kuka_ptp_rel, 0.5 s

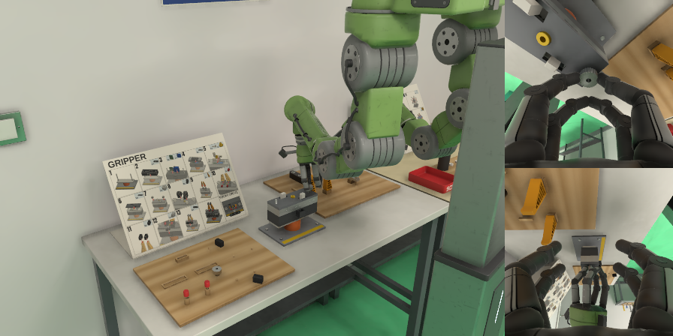R joints 21 -23 53 85 138 161 -72, 416 -206 190, 6 45 -89, -99 13 0, 72, tips 19 -44 146, 18 44 146, -18 44 146, -18 -44 146. L joints -30 -2 48 58 138 140 -77, 423 -58 140, -17 -12 -98, 55 -83 0, 18, tips 18 16 146, 18 -18 146, -18 -4 143, -18 5 143. Torso joints 820. Base. Camera -384 977 762, 67 -63 -40, -69 -72 -2

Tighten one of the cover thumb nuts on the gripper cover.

R: PTP_REL {A1 -0.05, A2 0.09, A3 -0.06, A4 -0.03, A5 0.01, A6 -0.02, A7 0.07}
R: GRIP(72.1)
L: PTP_REL {A1 -3.23, A2 0.65, A3 10.41, A4 -16.66, A5 -8.64, A6 0.14, A7 -49.62}
L: GRIP(2.6)
